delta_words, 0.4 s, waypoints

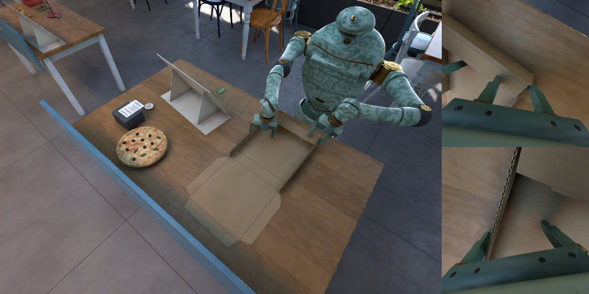R 214 907 759, -3 100 3, 99 4 -15, 103. L 467 868 701, -38 92 -1, 84 34 -42, 60. Base. Camera 924, 0 80 60, 100 0 0

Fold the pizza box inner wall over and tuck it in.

R right 1 down 6 near 1 tipaway 1 tipleft 1 open 1 L right 5 down 3 away 5 tipaway 1 ccw 16 tipright 6 open 15 B500500500
